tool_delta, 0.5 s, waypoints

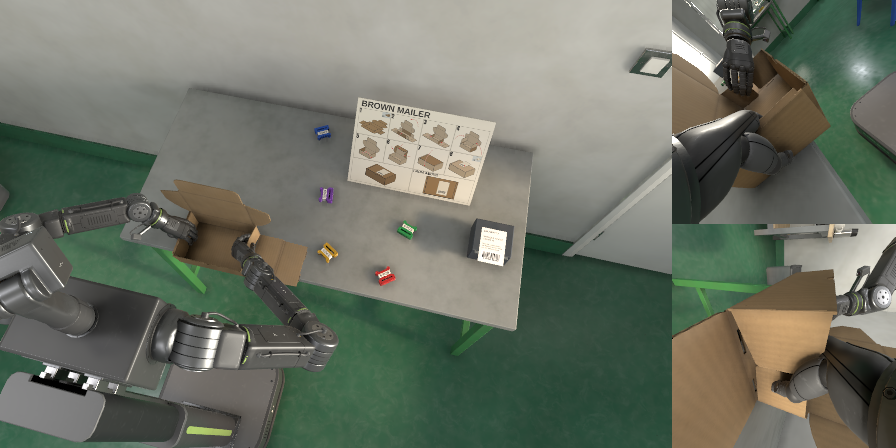R -313 1419 574, 20 64 74, -97 0 26, 0, tips 13 32 104, 18 44 105, 4 43 105, -9 43 100, -23 41 92. L -532 1436 598, -4 100 2, -97 -4 23, 5, tips 14 -42 101, 18 -59 104, 3 -60 103, -10 -60 102, -23 -62 92. Base. Camera 2237, -2 91 41, 100 3 0

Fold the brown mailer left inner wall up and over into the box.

R500500502500500500500t501512496i500496498m500496498r500500500l502498499 L502499502512502500495t504472481i499512497m500506499r500501500l500501500 B500500500
